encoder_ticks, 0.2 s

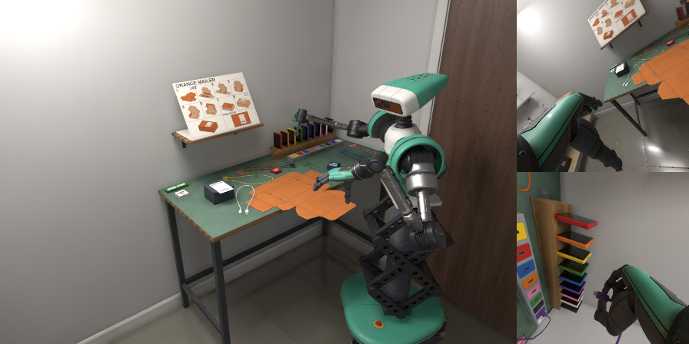R joints 40 64 -18 95 -7 -109 1, 418 -633 1098, -58 -70 -41, 76 -64 1, 2, tips 18 35 106, 18 59 107, 7 45 63, -10 43 56, -22 42 51. L joints 6 49 46 132 86 -95 -6, 370 342 1124, 24 -13 -96, -84 46 -27, 96, tips 15 12 123, 21 -106 124, 4 -106 125, -13 -107 122, -28 -104 102. Torso joints 268. Base. Camera 541 1535 1763, 7 -91 -42, -100 -6 -4
2498,2777,1847,3134,1973,811,2055,2,18,35,106,18,59,107,7,45,63,-10,43,56,-22,42,51,2115,2601,2567,3553,3026,964,1977,96,15,12,123,21,-106,124,4,-106,125,-13,-107,122,-28,-104,102,268,0,0,2048

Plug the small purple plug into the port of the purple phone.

2498,2777,1848,3134,1973,811,2055,0,18,38,105,19,55,105,6,45,62,-10,43,57,-22,42,51,2115,2601,2567,3553,3026,964,1977,96,15,12,123,21,-106,124,4,-106,125,-13,-107,122,-28,-104,102,268,0,0,2048
